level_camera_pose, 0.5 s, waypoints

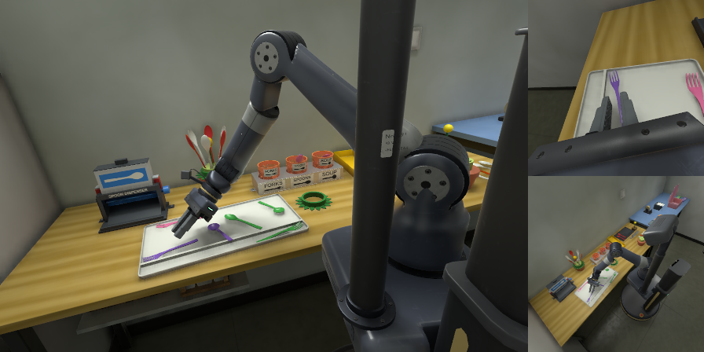R -277 412 626, -68 60 -42, -52 0 85, 17. Base. Camera 468, -4 39 92, 100 9 0
R431603407432560458448500585017 B500500500

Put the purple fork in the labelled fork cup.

R428611405432561458447500585014
